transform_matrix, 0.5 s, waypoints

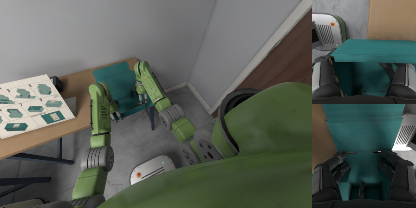R 557 -109 35, -1 19 -98, -100 -3 0, 80, tips 18 -48 147, 18 48 147, -18 47 147, -18 -47 147. L 511 75 17, -1 -4 -100, 100 3 -1, 82, tips 19 49 147, 18 -49 147, -18 -47 146, -18 48 147. Base. Camera 89 -29 693, 49 -21 -85, -41 -91 0
right matrix: 0.027 -1.000 -0.007 0.557 -0.981 -0.028 0.192 -0.109 -0.193 0.002 -0.981 0.035; gripper: 0.080; thumb: 0.018 -0.048 0.147; index: 0.018 0.048 0.147; middle: -0.018 0.047 0.147; ring: -0.018 -0.047 0.147
left matrix: -0.026 1.000 -0.007 0.511 0.999 0.026 -0.037 0.075 -0.036 -0.008 -0.999 0.017; gripper: 0.082; thumb: 0.019 0.049 0.147; index: 0.018 -0.049 0.147; middle: -0.018 -0.047 0.146; ring: -0.018 0.048 0.147
base: 0.000 0.000 0.000

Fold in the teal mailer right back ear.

right matrix: 0.024 -1.000 -0.013 0.560 -0.984 -0.026 0.174 -0.085 -0.174 0.009 -0.985 0.034; gripper: 0.081; index: 0.018 0.048 0.146; middle: -0.018 0.048 0.146; ring: -0.018 -0.048 0.146
left matrix: -0.018 0.996 -0.084 0.506 0.999 0.014 -0.049 0.074 -0.047 -0.085 -0.995 -0.003; gripper: 0.066; thumb: 0.018 0.045 0.148; index: 0.018 -0.047 0.147; middle: -0.018 -0.048 0.147; ring: -0.018 0.053 0.147
